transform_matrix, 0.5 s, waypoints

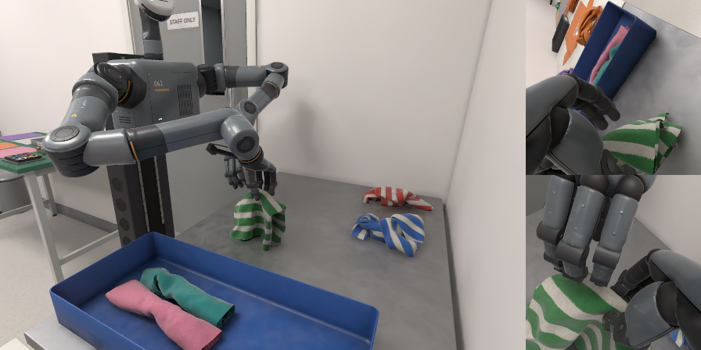R 512 -100 939, 1 2 -100, -1 100 2, 0, tips 17 44 120, 25 60 124, 6 60 124, -13 56 121. L 440 -59 962, 37 0 -93, 0 100 0, 55, tips 17 -11 124, 27 -82 124, 6 -82 125, -16 -82 121. Base. Camera 885 -756 1260, -45 83 -32, 88 48 0
right matrix: -1.000 -0.009 0.010 0.512 -0.009 1.000 0.019 -0.100 -0.010 0.018 -1.000 0.939; gripper: 0.000; thumb: 0.017 0.044 0.120; index: 0.025 0.060 0.124; middle: 0.006 0.060 0.124; ring: -0.013 0.056 0.121
left matrix: -0.927 0.005 0.375 0.440 0.004 1.000 -0.003 -0.059 -0.375 -0.001 -0.927 0.962; gripper: 0.055; thumb: 0.017 -0.011 0.124; index: 0.027 -0.082 0.124; middle: 0.006 -0.082 0.125; ring: -0.016 -0.082 0.121
base: 0.000 0.000 0.000

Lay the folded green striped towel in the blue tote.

right matrix: -1.000 -0.009 0.009 0.512 -0.009 1.000 0.019 -0.100 -0.009 0.019 -1.000 0.939; thumb: 0.021 0.067 0.108; index: 0.024 0.043 0.117; middle: 0.006 0.051 0.120; ring: -0.014 0.056 0.121
left matrix: -0.874 0.246 0.419 0.446 0.217 0.969 -0.116 -0.063 -0.435 -0.010 -0.900 0.942; gripper: 0.064; thumb: 0.017 -0.006 0.124; index: 0.027 -0.088 0.124; middle: 0.006 -0.088 0.125; ring: -0.016 -0.088 0.121
